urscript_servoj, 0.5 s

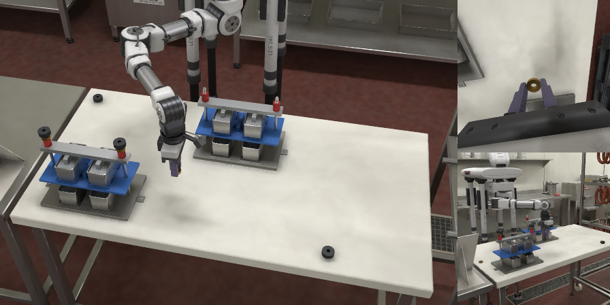R joints 42 97 -90 83 -83 91 -53, 826 -9 919, 1 -1 -100, 100 6 1, 27. Torso joints 606. Base. Camera 1965 420 2140, -70 -17 -69, -22 98 -1
servoj([0.7407, 1.7009, -1.5743, 1.4459, -1.4517, 1.5797, -0.9228])
rq_move(193)
set_torso([0.606])
set_base([0.000, 0.000, 0.0000])

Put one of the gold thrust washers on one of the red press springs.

servoj([0.9319, 1.7924, -1.4120, 1.7946, -1.3220, 1.6739, -0.7356])
rq_move(218)
